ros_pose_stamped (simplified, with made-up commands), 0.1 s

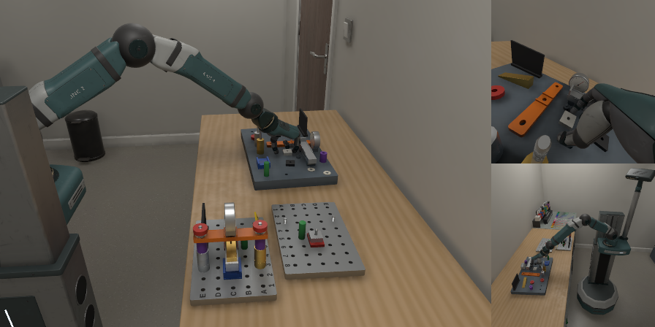R 374 -663 46, 35 -3 -94, -2 -100 2, 26, tips 15 18 125, 15 75 125, 6 43 74. Base. Camera -758 -474 596, 88 -5 -46, -6 -100 -2
pose: {position: {x: 0.3735, y: -0.6635, z: 0.0462}, orientation: {x: 0.984, y: -0.008, z: 0.176, w: 0.013}}
gripper: {position: 0.0263}
thumb: {thumb_x: 0.0152, thumb_y: 0.0177, thumb_z: 0.1248}
index: {index_x: 0.0148, index_y: 0.0747, index_z: 0.1255}
middle: {middle_x: 0.0064, middle_y: 0.0432, middle_z: 0.0740}
base: {forward: 0.0000, left: 0.0000, turn_left: 0.000}

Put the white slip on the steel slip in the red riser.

pose: {position: {x: 0.3736, y: -0.6639, z: 0.0455}, orientation: {x: 0.984, y: -0.007, z: 0.176, w: 0.014}}
gripper: {position: 0.0193}
thumb: {thumb_x: 0.0152, thumb_y: 0.0225, thumb_z: 0.1247}
index: {index_x: 0.0148, index_y: 0.0688, index_z: 0.1255}
middle: {middle_x: 0.0063, middle_y: 0.0432, middle_z: 0.0736}
